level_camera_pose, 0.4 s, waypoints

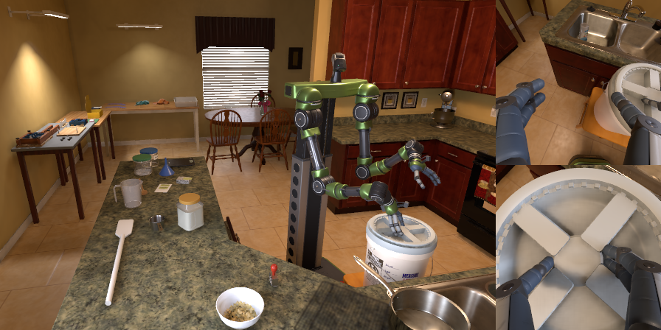R 745 844 1415, 42 86 -28, -56 0 -83, 72, tips 0 -45 145, 12 44 146, -12 45 146. L 960 696 1619, 37 64 -67, -88 -1 -48, 99, tips 0 59 146, 12 -58 147, -12 -58 147. Base. Camera 1859, 0 35 94, 100 -1 0
R686711604542586472444500417072t500500500i500500500m500500500 L740674655537564433412499452099t500500500i500500500m500500500 B500500500

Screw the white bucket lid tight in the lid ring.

R686711604522587455410500456057t500533493i500474496m500473496 L740674655537564433412500452100m500500499
